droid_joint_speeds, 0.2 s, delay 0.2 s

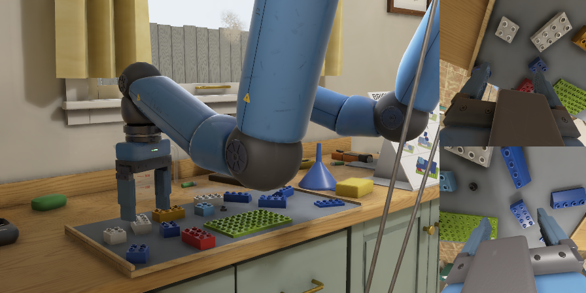R joints -14 18 90 0 -109 -5, 527 -106 78, 0 0 -100, 33 -94 0, 86. L joints 1 8 104 0 -113 17, 475 222 79, 0 0 -100, 31 -95 0, 80. Torso joints 802. Base. Camera -271 624 303, 79 -60 -14, -61 -79 -2

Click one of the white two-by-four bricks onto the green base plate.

[-0.15, 0.58, -1.01, 0.01, 0.46, -1.58, 0.49, -0.12, 0.36, -0.59, 0.00, 0.25, 1.69, 0.15, 0.000, 0.000, 0.000, 0.00]
